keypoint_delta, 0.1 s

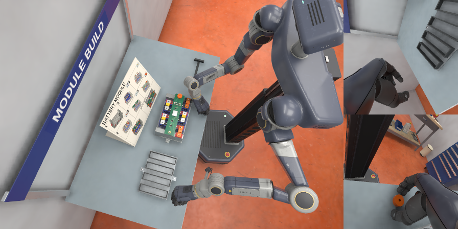R 251 1227 474, 0 100 0, 70 0 -71, 42, tips 15 18 125, 24 75 125, 6 75 125, -10 40 66, -22 39 60. L 87 1052 -61, -17 80 -57, 96 0 -29, 13, tips 16 -27 125, 15 -66 125, 6 -43 74, -10 -40 66, -21 -39 60. Base. Camera 1244, 5 94 33, 100 -5 0

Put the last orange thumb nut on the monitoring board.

R500500500508500492493500508t500506500i500495500m500495500r500500500l500500500 L500500500504500499495500501t500500500i500500500m500500500r500500500l500500500
